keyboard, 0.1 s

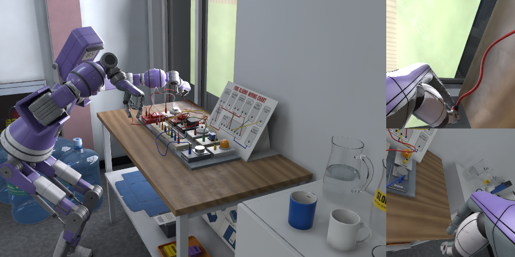R -230 486 1403, -4 97 -25, 99 0 -16, 6, tips 15 32 124, 16 63 126, 6 43 74, -10 41 66. L -70 690 2398, -27 74 62, -90 4 -44, 0, tips 15 -36 124, 16 -58 126, 7 -44 64, -10 -42 57. Base. Camera 1552, 0 36 93, 100 -1 0

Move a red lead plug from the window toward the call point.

L> a8 r21 i1 e1 l2 thumb 1 -1 0
